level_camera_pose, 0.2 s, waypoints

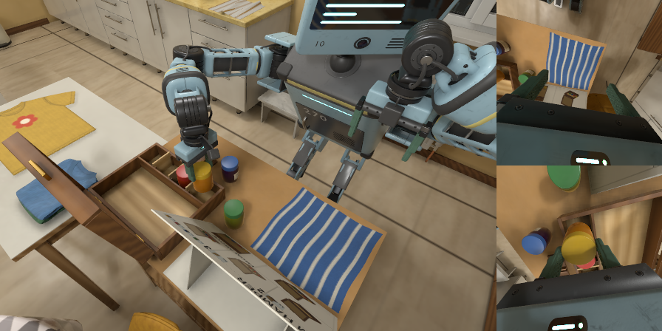R -127 606 521, -1 100 0, -62 -1 -78, 59. L 290 410 438, 0 100 0, 79 0 -62, 110. Base. Camera 757, 1 75 67, 100 -2 0
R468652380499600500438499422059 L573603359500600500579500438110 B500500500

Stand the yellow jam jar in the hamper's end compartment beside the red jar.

R468656380499600500438499422049 L573603360
